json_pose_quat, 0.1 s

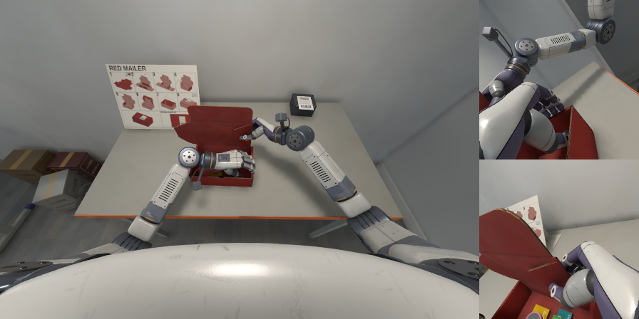R 554 -9 939, -6 86 -50, 100 7 1, 5, tips 15 33 123, 21 53 124, 4 54 124, -13 58 121, -28 54 109. L 427 -25 859, 3 -56 -83, -8 82 -56, 36, tips 15 -21 124, 21 -72 125, 4 -73 126, -12 -73 122, -28 -75 109. Base. Head 0 56. Camera 118 1 1406, 56 0 -83, 0 -100 0
{"right": {"position": [0.554, -0.009, 0.939], "rotation": [0.363, -0.590, -0.635, -0.343], "gripper": 0.005, "thumb": [0.015, 0.033, 0.123], "index": [0.021, 0.053, 0.124], "middle": [0.004, 0.054, 0.124], "ring": [-0.013, 0.058, 0.121], "little": [-0.028, 0.054, 0.109]}, "left": {"position": [0.427, -0.025, 0.859], "rotation": [0.005, -0.043, 0.955, -0.294], "gripper": 0.036, "thumb": [0.015, -0.021, 0.124], "index": [0.021, -0.072, 0.125], "middle": [0.004, -0.073, 0.126], "ring": [-0.012, -0.073, 0.122], "little": [-0.028, -0.075, 0.109]}, "base": [0.000, 0.000, 0.000], "head": [0.000, 0.976]}

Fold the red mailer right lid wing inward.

{"right": {"position": [0.555, -0.012, 0.937], "rotation": [0.364, -0.589, -0.635, -0.342], "gripper": 0.000, "thumb": [0.015, 0.038, 0.121], "index": [0.021, 0.049, 0.122], "middle": [0.004, 0.052, 0.123], "ring": [-0.013, 0.057, 0.121]}, "left": {"position": [0.427, -0.027, 0.845], "rotation": [-0.006, -0.045, 0.959, -0.279], "gripper": 0.044, "thumb": [0.015, -0.016, 0.124], "index": [0.021, -0.077, 0.125], "middle": [0.004, -0.074, 0.128], "ring": [-0.012, -0.078, 0.122], "little": [-0.028, -0.080, 0.109]}, "head": [-0.002, 0.976]}
